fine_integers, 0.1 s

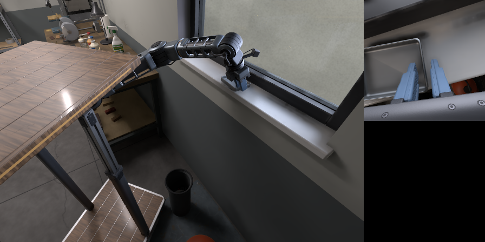R 552 -676 1204, 32 -31 -90, -69 -72 0, 24. Camera -214 -693 1669, 67 28 -68, 36 -93 -2
55219,-67644,120357,26937,-10768,6310,2387

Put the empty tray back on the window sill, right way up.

55172,-67580,121387,26985,-10782,6204,6387
